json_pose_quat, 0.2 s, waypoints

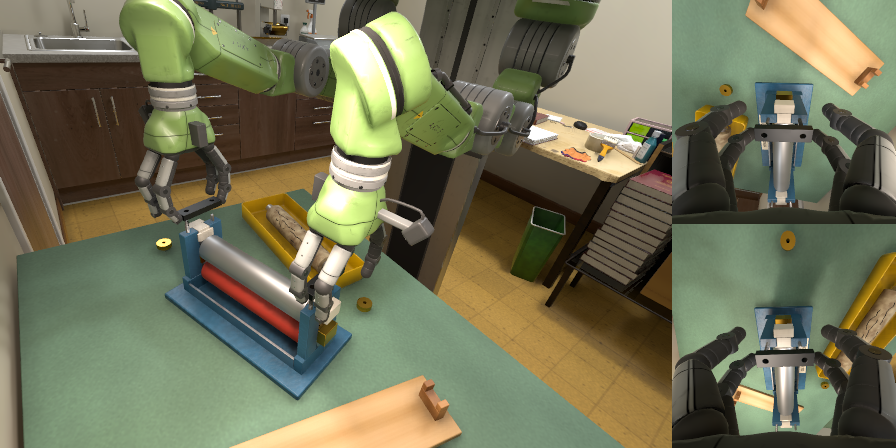R 662 -140 1030, 0 6 -100, -100 -1 0, 84, tips 18 -50 147, 18 50 147, -18 42 149, -18 -41 148. L 660 144 1029, 0 -5 -100, 100 1 0, 84, tips 18 50 146, 18 -50 147, -18 -42 149, -18 41 149. Base. Camera 955 312 1336, -72 -43 -54, -57 81 11
{"right": {"position": [0.662, -0.140, 1.030], "rotation": [0.020, -0.710, 0.704, 0.022], "gripper": 0.084, "thumb": [0.018, -0.050, 0.147], "index": [0.018, 0.050, 0.147], "middle": [-0.018, 0.042, 0.149], "ring": [-0.018, -0.041, 0.148]}, "left": {"position": [0.660, 0.144, 1.029], "rotation": [0.020, 0.704, 0.710, -0.018], "gripper": 0.084, "thumb": [0.018, 0.050, 0.146], "index": [0.018, -0.050, 0.147], "middle": [-0.018, -0.042, 0.149], "ring": [-0.018, 0.041, 0.149]}, "base": [0.000, 0.000, 0.000]}

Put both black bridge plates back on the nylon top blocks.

{"right": {"position": [0.663, -0.140, 1.011], "rotation": [0.020, -0.705, 0.709, 0.020], "middle": [-0.018, 0.024, 0.147], "ring": [-0.018, -0.022, 0.146]}, "left": {"position": [0.660, 0.144, 1.012], "rotation": [0.019, 0.704, 0.710, -0.019], "thumb": [0.018, 0.050, 0.147], "index": [0.018, -0.049, 0.147], "middle": [-0.018, -0.025, 0.147], "ring": [-0.018, 0.025, 0.147]}}
